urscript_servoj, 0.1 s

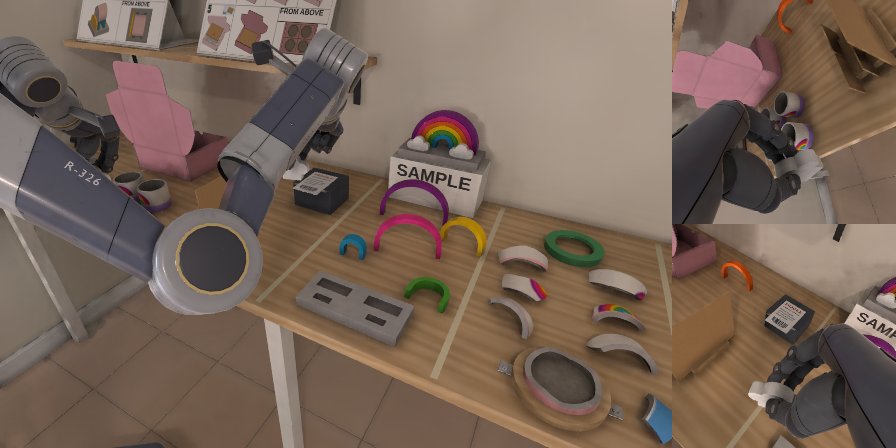R joints 48 55 -51 79 73 -82 -4, 552 -210 285, -20 37 -91, 91 42 -3, 8, tips 16 32 124, 24 55 126, 6 56 125, -10 43 56, -22 42 51. L joints -90 27 46 113 -71 -115 20, 330 86 259, -20 35 -92, -91 -40 5, 8, tips 14 -33 124, 24 -56 125, 7 -57 125, -10 -43 56, -22 -42 51. Torso joints 705. Base. Camera 77 -677 576, 66 52 -55, 61 -79 -1
servoj([0.8379, 0.9547, -0.8960, 1.3715, 1.2789, -1.4346, -0.0683]) # right
rq_move(232) # right
set_thumb([0.016, 0.032, 0.124]) # right
set_index([0.024, 0.055, 0.126]) # right
set_middle([0.006, 0.056, 0.125]) # right
set_ring([-0.010, 0.043, 0.056]) # right
set_little([-0.022, 0.042, 0.051]) # right
servoj([-1.5652, 0.4772, 0.7986, 1.9791, -1.2419, -2.0140, 0.3414]) # left
rq_move(233) # left
set_thumb([0.014, -0.033, 0.124]) # left
set_index([0.024, -0.056, 0.125]) # left
set_middle([0.007, -0.057, 0.125]) # left
set_ring([-0.010, -0.043, 0.056]) # left
set_little([-0.022, -0.042, 0.051]) # left
set_torso([0.705])
set_base([0.000, 0.000, 0.0000])

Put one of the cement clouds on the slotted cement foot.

servoj([0.8389, 0.9545, -0.8958, 1.3721, 1.2793, -1.4351, -0.0686]) # right
rq_move(255) # right
set_thumb([0.019, 0.055, 0.116]) # right
set_index([0.021, 0.043, 0.120]) # right
set_middle([0.005, 0.045, 0.120]) # right
set_little([-0.021, 0.041, 0.051]) # right
servoj([-1.5638, 0.4788, 0.7972, 1.9773, -1.2430, -2.0145, 0.3408]) # left
rq_move(255) # left
set_thumb([0.017, -0.055, 0.116]) # left
set_index([0.022, -0.045, 0.120]) # left
set_middle([0.005, -0.045, 0.119]) # left
set_little([-0.021, -0.042, 0.051]) # left
set_base([0.000, -0.001, -0.0012])
